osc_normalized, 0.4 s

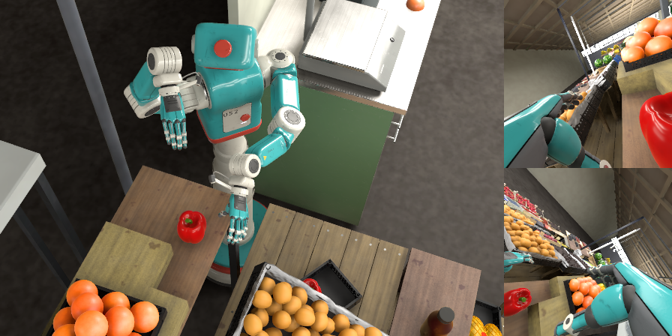R 331 -226 613, 29 -13 -95, 95 -10 31, 63, tips 10 -8 81, 14 69 82, 3 70 83, -8 70 80, -19 69 68. L 462 -182 368, 24 -59 -77, -93 7 -35, 63, tips 9 19 75, 14 -81 75, 2 -81 75, -9 -82 73, -19 -79 59. Camera 1109 -369 1689, -50 20 -84, 38 93 0

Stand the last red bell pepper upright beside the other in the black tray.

[0.001, 0.003, 0.000, 0.000, 0.000, 0.000, -1.00, 0.000, 0.000, 0.000, 0.000, 0.000, 0.000, 0.000, 0.000, 0.000, 0.000, 0.000, 0.000, 0.000, 0.000, 0.000, -0.295, -0.165, 0.109, -0.002, -0.024, -0.360, -0.99, 0.000, 0.000, 0.000, 0.000, 0.000, 0.000, 0.000, 0.000, 0.000, 0.000, 0.000, 0.000, 0.000, 0.000, 0.000]
